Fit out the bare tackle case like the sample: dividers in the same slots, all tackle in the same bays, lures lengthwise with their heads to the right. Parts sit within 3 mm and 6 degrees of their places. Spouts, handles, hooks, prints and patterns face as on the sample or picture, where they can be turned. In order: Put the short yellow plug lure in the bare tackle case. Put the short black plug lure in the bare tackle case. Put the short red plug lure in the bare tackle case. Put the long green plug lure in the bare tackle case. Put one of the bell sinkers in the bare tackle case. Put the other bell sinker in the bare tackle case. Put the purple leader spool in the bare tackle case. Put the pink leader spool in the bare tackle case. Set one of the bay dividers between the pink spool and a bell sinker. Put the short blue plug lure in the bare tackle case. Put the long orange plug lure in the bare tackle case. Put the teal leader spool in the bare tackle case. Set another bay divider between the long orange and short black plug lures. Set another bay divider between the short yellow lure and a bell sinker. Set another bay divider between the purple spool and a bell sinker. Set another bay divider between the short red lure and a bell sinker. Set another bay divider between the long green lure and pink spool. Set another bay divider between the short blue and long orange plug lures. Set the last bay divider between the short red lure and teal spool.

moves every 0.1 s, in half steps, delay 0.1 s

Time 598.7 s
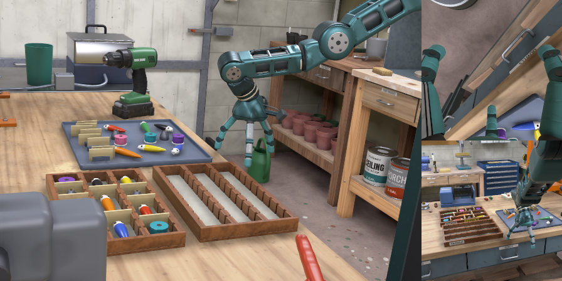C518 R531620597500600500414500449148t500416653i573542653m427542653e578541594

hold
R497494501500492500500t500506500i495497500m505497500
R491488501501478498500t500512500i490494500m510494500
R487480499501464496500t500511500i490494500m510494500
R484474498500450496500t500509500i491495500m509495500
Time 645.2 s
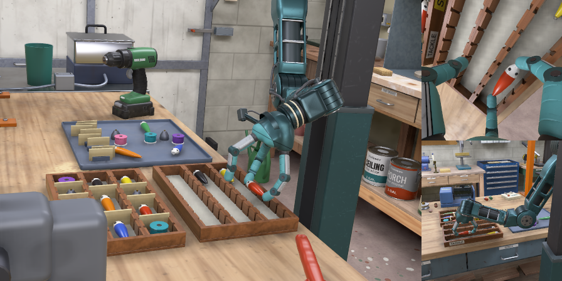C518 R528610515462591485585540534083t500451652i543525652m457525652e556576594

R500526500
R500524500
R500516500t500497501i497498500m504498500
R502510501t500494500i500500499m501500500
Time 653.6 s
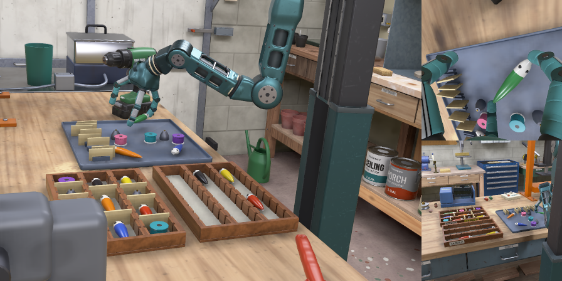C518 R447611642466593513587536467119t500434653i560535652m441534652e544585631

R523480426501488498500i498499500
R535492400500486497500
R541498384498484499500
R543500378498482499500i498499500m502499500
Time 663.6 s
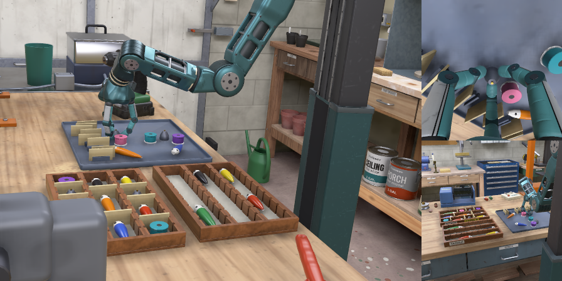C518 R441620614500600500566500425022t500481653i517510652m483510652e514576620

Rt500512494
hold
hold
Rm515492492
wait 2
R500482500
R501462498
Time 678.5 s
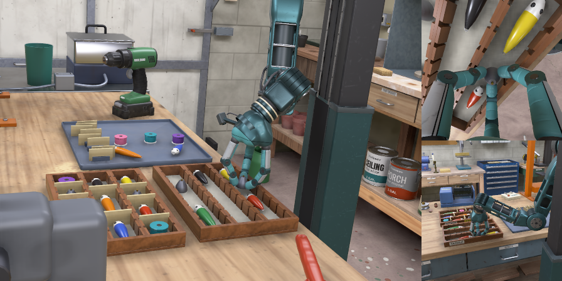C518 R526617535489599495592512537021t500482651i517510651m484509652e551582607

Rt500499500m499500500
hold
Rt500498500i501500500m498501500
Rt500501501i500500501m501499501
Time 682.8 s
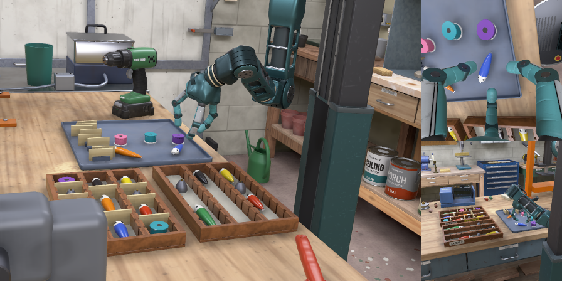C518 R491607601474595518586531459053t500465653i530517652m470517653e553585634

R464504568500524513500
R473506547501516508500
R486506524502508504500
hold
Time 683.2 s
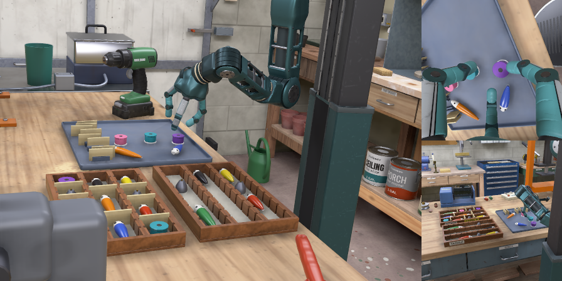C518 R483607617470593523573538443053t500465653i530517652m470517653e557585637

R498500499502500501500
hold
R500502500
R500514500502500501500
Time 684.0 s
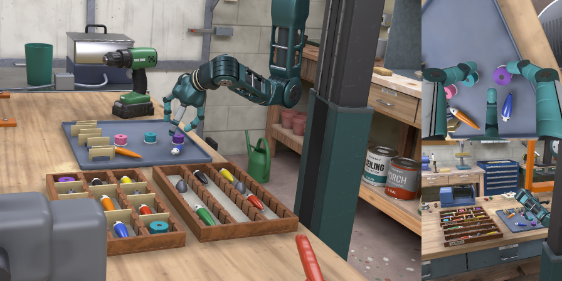C518 R482612618470592525572540443053t500465653i530517652m470517653e558585638

R500514500t500505500
R500508500t500505500i496498500m504497500
R500504500t500504500i496498500m504498500
Rt500501500i499500500m501499500
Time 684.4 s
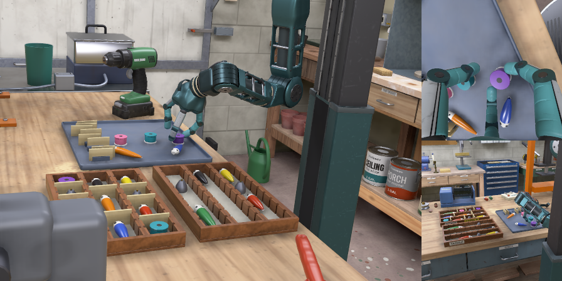C518 R482616618469592525571540442044t500470652i527515652m474515653e558585639

Rt500504499i495497499m505497498
Rt500507497i491495496m509495496
Rt500509497i488493495m512493495
hold
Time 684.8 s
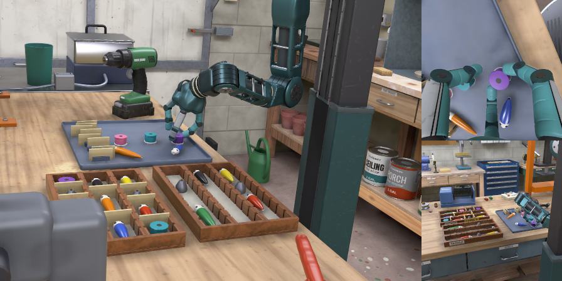C518 R482616618469592525571540442038t500474652i525514652m476514652e559584639

R500492500t500503499
R500476500t500493503i499500501m500500501
R498462499
R501456496m500500501
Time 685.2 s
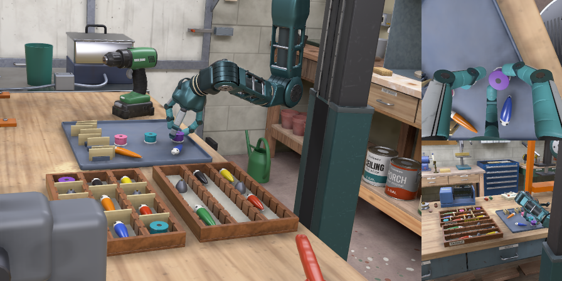C518 R482615618469592525571540442032t500481649i524514651m477513652e558585638

R501458480501496498500i498499500
R500468454504490498500m502499500
R500480429505486497500i497498500
R499492405505480497500
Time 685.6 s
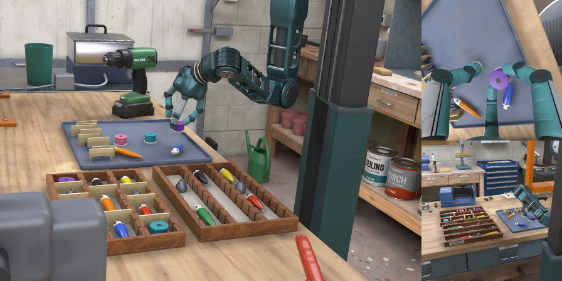C518 R482605613468592525574540446039t500474652i524514653m475514653e554585634

R500496388505476497500m503498499
R501498383507476495500i497498499
R501500383507476495500m504498498
R501500383505476497500
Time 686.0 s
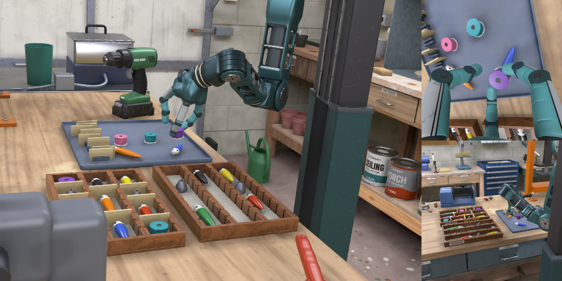C518 R482604590467591524583540461038t500474653i524514654m475514653e546584622

R502500382505476497500i497498498
R502500382505474497500m504498498
R501502389505476497500i496498498
R501504399505478497500
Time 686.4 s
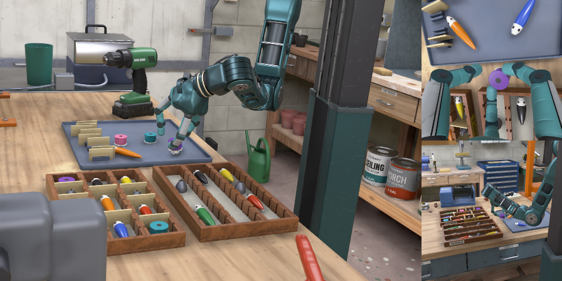C518 R483604563465591523589540479038t500474653i524514653m476514653e541580605

R500510419504482498500
R502518446501488498500
R501518470m504497499
R500508490498498499500i495497498
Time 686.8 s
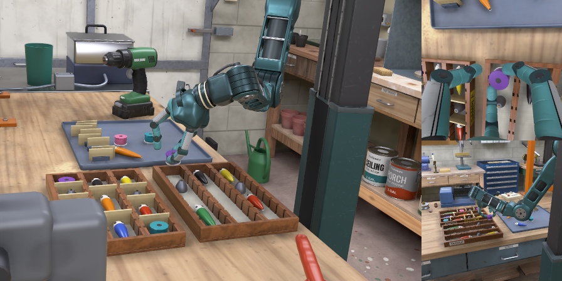C518 R483606545464591522592539492038t500474653i524514653m476514652e539575593

hold
R499500502m505497499
hold
hold
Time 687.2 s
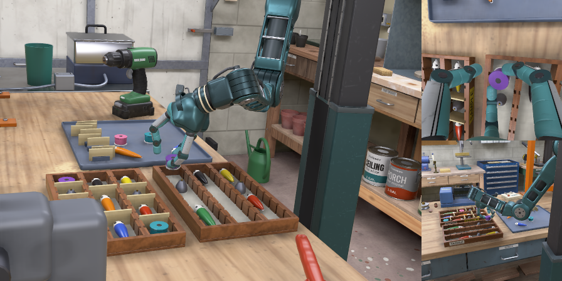C518 R483607544464591521592538493038t500474653i524514652m476514653e539575592

Rm506497498
R502504501
R502514501502498501500
R502522501i495497498
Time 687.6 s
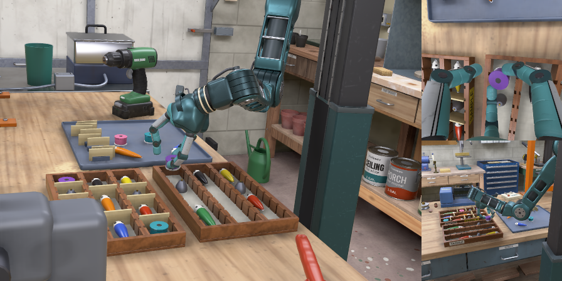C518 R483608544464591521592538493037t500474653i524514652m476514653e539575592

R500526500
R500526500m506496497
R500520500
R500514500i494497498
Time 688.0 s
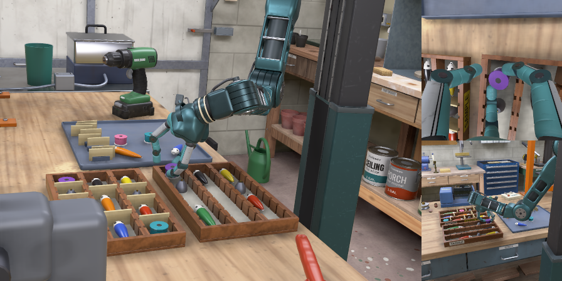C518 R483613544463590522592539494037t500474653i524514652m476514653e540575593

R500508500
Rt500494500i499499499m501499498
Rt500493500i501501499m499501499
R500500500i502501499m498501499
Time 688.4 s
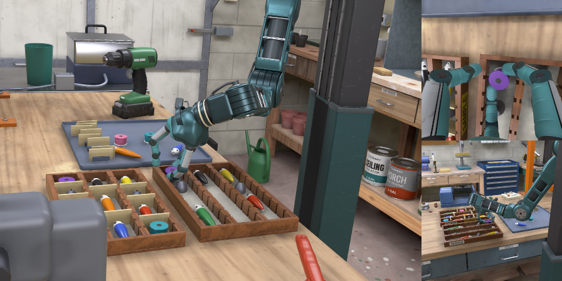C518 R483615544463590522592539494038t500472653i524514652m476514652e540575593

Ri502501499m498501499
Ri502501500m497502500
Ri503502501m497502501
hold
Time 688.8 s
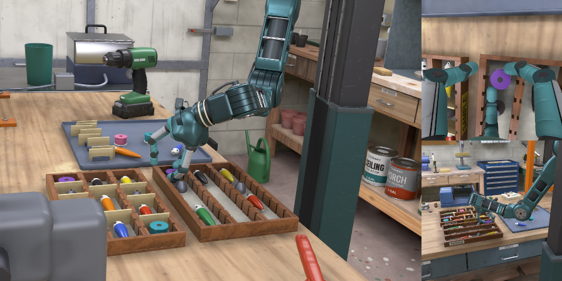C518 R483615544463590522592539494046t500467653i526515651m474515651e540575593

R500496500
R500494500
hold
hold
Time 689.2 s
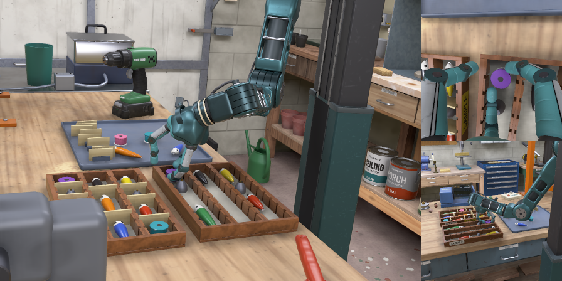C518 R483615544463591522592539494049t500467653i529516652m472516652e540575593

hold
R500480500
R498462503
R490462515497500500500
R478470534497498500500t500498500i502501500m498501501
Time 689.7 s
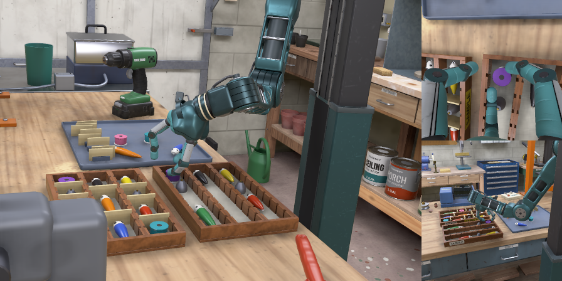C518 R483612544463591521592539494049t500467653i529517652m472516652e539575593

R461480559496496499500
R447490580493494499500m498501500
R438496594492492501500
R433498600492492501500
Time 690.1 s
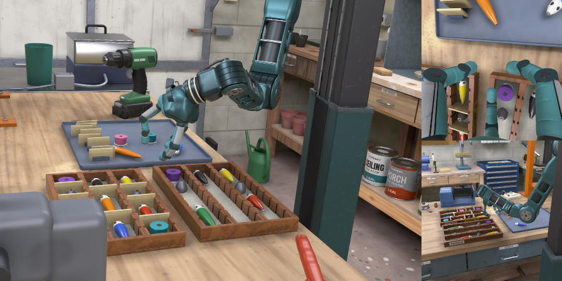C518 R475606556463592517592538495053t500465653i530517653m470517653e538579603

R434500603492492501500
R434500603493492502500
R434500603493492502500
R433500600492492501500
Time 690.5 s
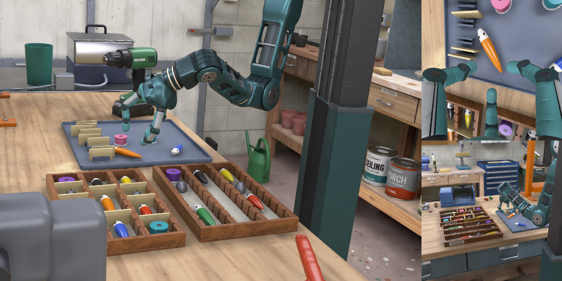C518 R462606575463592509593538498053t500465653i530518653m470517652e539583618

R440502592493494502500
R445502582493496502500
R459508562496496502500
R473512540498496503500
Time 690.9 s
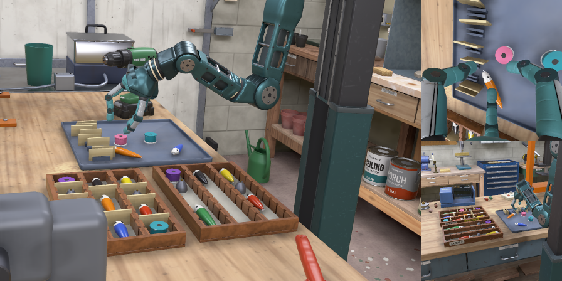C518 R447606598462592501592538501054t500465653i530518653m470517652e540584626

R488510518499498502500
hold
R500500500
hold
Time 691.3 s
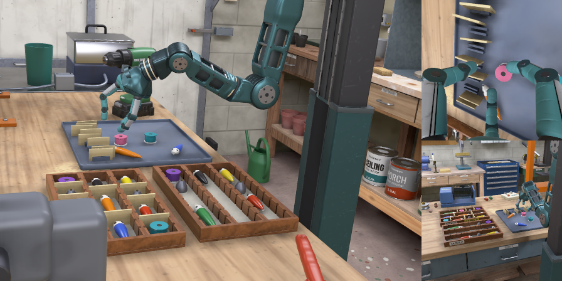C518 R443608603461592499592539502054t500465653i530518653m470517652e540584627

R500502500
R500514500
R500526500
R500532500
R500530500t500503500i497499500m502499500
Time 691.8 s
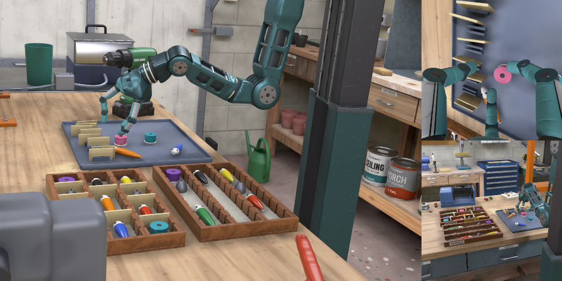C518 R443611603461592499592539502054t500465653i530518653m470517652e541584627

R502522501t500505500i496497500m504498500
R502514501t500505500
R500508500t500505500i496497500m504498500
Rt500504500i496498500m504498500
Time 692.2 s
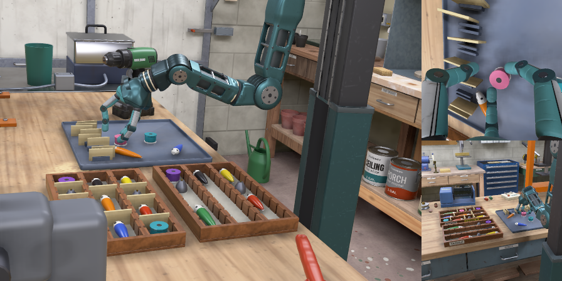C518 R443616604461592499592539502046t500469653i527516653m473516652e542585628

Rt500501500i499499500m501499500
Rt500504498i494497498m505497498
Rt500507497i490494496m509495496
Rt500509497i487493495m512493495
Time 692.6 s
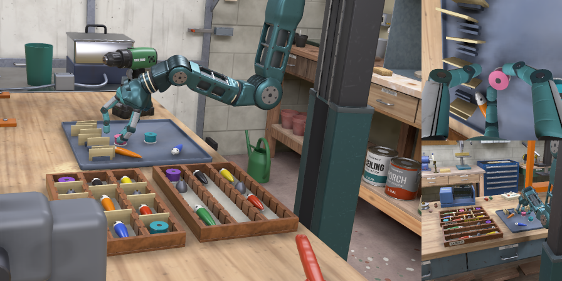C518 R443616603461592499592539502038t500474651i524514652m475514652e542585628

hold
R500490500
R500474500t500493503i501500501m501499501
R501460498t500492503
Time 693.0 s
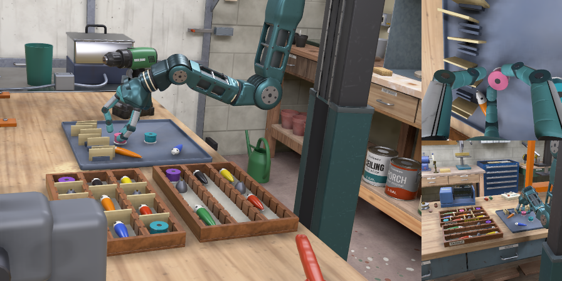C518 R443615603461592499592539502031t500482649i522513652m476514651e542585628

R502456494m502499501
R511462480
R525474459501496498500
R538484433501492498500i498499499
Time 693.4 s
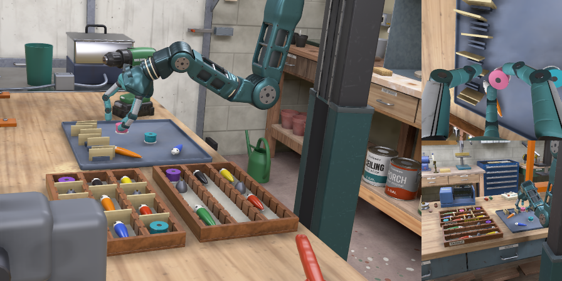C518 R445606600461592499592539502039t500474652i525514653m476514653e540584627

R549492412500490500500m503498499
R558498401500488500500
R561500398498488499500i497498499
R559500396498488499500m504498499
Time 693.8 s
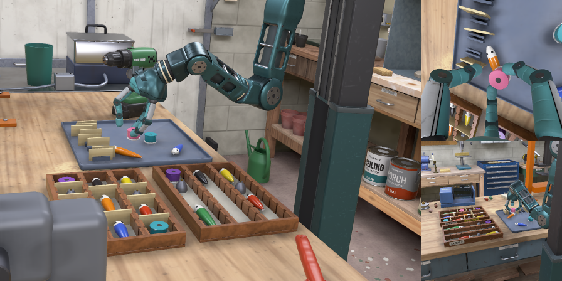C518 R456605581461592496591539510038t500474652i525514653m476514653e542584624

R559500396500486497500
R561500398500486497500i496498499
R562500396498488499500
R560500395500488500500m504498498
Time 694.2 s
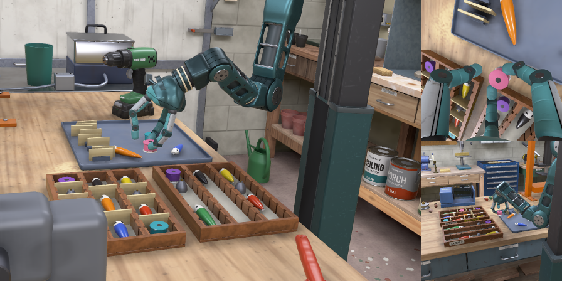C518 R470605558462592492590538519038t500474652i524514653m476514653e541583617

R559500396500488500500i496497498
R559500396498488499500
R559500396498486499500i495497498
R557502402498488499500
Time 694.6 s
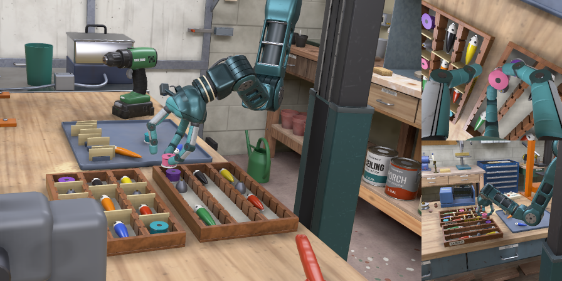C518 R481605537463592490589539526038t500474652i524514653m476514653e541581606

R552504411498490499500m505497498
R543510429499490502500
R527518453
R514516476498496499500i494497498
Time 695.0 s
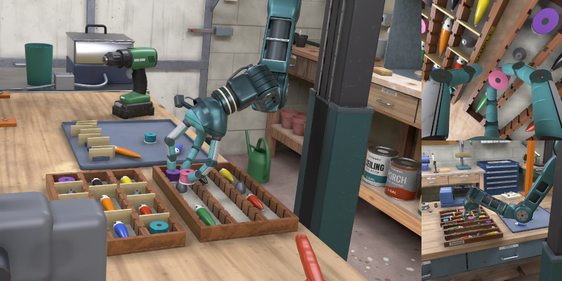C518 R494607517463592486586539533038t500474652i524514652m476514652e543576594

R505508491
hold
hold
hold
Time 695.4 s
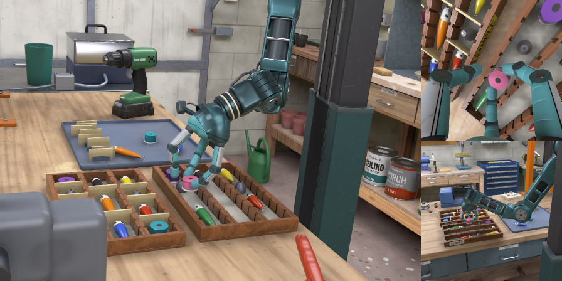C518 R495608514464592485586539534037t500474652i524514652m476514652e543575592

hold
R502510501i494496498m506497498
R504520501
R504526501
R502526501i493496498
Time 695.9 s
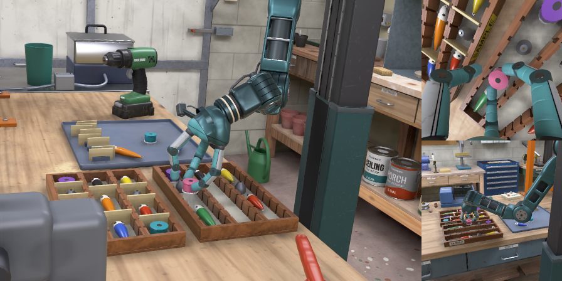C518 R495610515464592485586539534037t500474652i524514652m476514652e544576593

R500522500
R500516500
R500510500i493496498
R500504500t500497500i496498498m503498498
